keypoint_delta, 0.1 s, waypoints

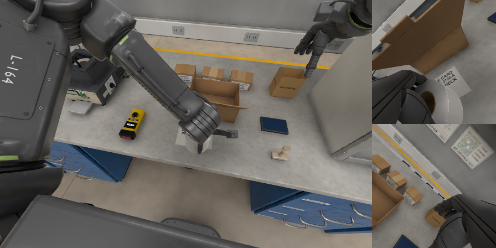R 291 224 356, 0 100 0, 20 0 98, 81, tips 13 -10 103, 18 89 104, 3 90 105, -11 90 102, -24 88 86. L 41 447 263, 0 99 -14, 1 -14 -99, 77, tips 12 5 104, 18 -83 105, 3 -86 105, -10 -80 103, -24 -80 89. Camera 569, 0 81 59, 100 0 0

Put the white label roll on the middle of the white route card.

R500500500500501500500501500 L496551547500504515500499488t501470501i499520502m501514500r501507500l500500500
